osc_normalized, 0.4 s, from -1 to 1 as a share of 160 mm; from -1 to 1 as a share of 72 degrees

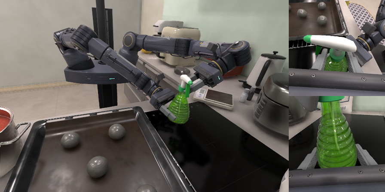R 593 350 33, 75 58 -31, 62 -79 1, 83. L 589 353 143, 1 -80 -60, -100 0 -2, 44. Camera 1063 114 375, -86 16 -48, 15 99 6

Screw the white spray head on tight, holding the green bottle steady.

[0.000, 0.000, 0.000, 0.000, 0.000, 0.000, -0.43, 0.000, 0.043, 0.031, 0.009, 0.000, 0.014, 0.26]
